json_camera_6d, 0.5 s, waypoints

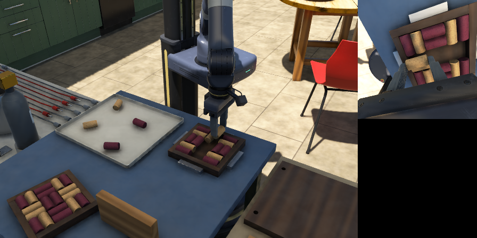R 125 27 1075, 4 83 56, -57 48 -67, 47. Base. Camera 692, -3 -83 -56
{"arm": {"position": [0.125, 0.027, 1.075], "rotation": [0.823, 0.293, -0.486, -0.566, 0.479, -0.671], "gripper": 0.047}, "base": [0.000, 0.000, 0.000]}

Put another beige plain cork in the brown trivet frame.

{"arm": {"position": [0.126, 0.050, 1.090], "rotation": [0.832, 0.291, -0.473, -0.555, 0.481, -0.679], "gripper": 0.042}, "base": [0.000, 0.000, 0.001]}
